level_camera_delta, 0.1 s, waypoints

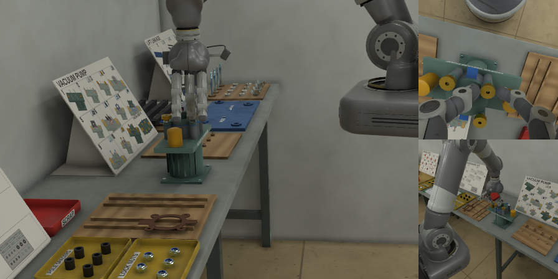R -62 355 1527, 0 100 0, -2 0 -100, 26, tips 0 -26 176, 30 125 157, 0 24 178, -30 125 157. Base. Camera 541, -2 27 96, 100 6 0

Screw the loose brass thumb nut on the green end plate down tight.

R500501500500449500499t500501500i500500500m500498500r500500500 B500500500
